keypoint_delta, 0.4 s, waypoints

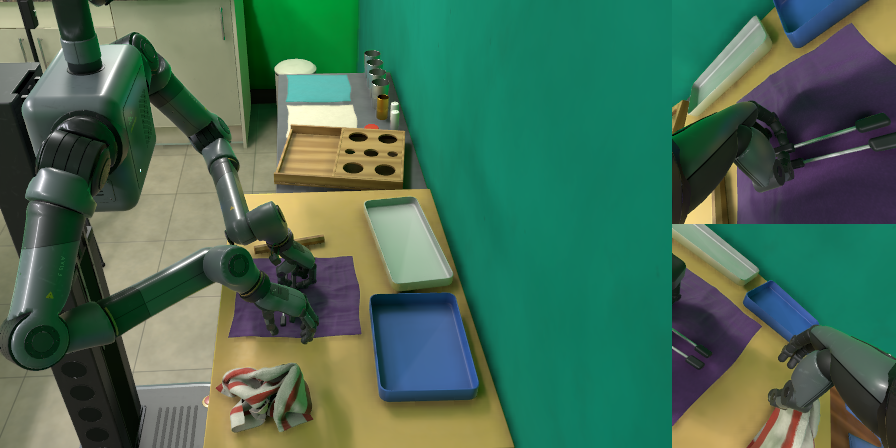R -89 969 928, 1 100 -1, 100 -1 7, 44, tips 17 16 123, 26 77 125, 6 77 125, -15 77 121. L -96 1070 1169, -26 97 -1, -91 -24 -33, 1, tips 17 -32 107, 25 -55 109, 6 -45 64, -13 -42 57. Base. Camera 1077, 0 60 80, 100 -1 0

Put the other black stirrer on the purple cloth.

R500500500495500499504500500t500500500i500499500m500500500r500500500 L499505500505501502497499499t501495498i500506497m500500500r500499499 B500500500
